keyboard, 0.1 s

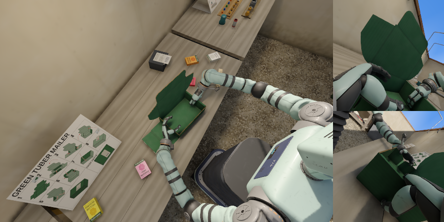R 143 920 455, -9 99 -8, -70 -12 -70, 8, tips 12 31 101, 14 50 104, 4 52 103. L 11 854 303, 73 9 67, 67 11 -74, 56, tips 13 -5 104, 18 -74 106, 4 -74 105. Base. Camera 937, -4 92 40, 100 4 0

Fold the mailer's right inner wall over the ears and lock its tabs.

R> r1 i1 l1 x4 L> x1
